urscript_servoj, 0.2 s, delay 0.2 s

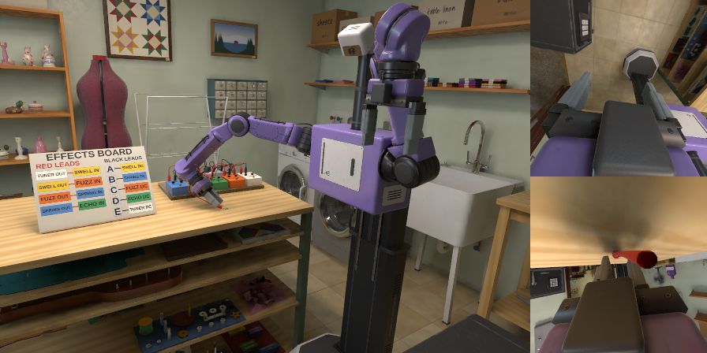R joints 111 39 -19 62 44 -114 36, 353 -511 887, -51 54 -67, -72 -69 0, 31. L joints 170 -20 -47 93 59 -115 -6, 383 394 1304, 0 0 -100, 0 -100 0, 94. Torso joints 774. Base. Camera 947 855 1413, -50 -82 -26, -86 51 3
servoj([1.9390, 0.6758, -0.3392, 1.0805, 0.7735, -1.9867, 0.6331]) # right
rq_move(172) # right
servoj([2.9629, -0.3465, -0.8140, 1.6267, 1.0352, -2.0109, -0.1124]) # left
rq_move(0) # left
set_torso([0.774])
set_base([0.000, 0.000, 0.0000])

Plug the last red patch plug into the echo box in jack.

servoj([1.9014, 0.6805, -0.3204, 1.0553, 0.7772, -1.9819, 0.6284]) # right
rq_move(225) # right
servoj([2.9627, -0.3470, -0.8134, 1.6264, 1.0356, -2.0112, -0.1115]) # left
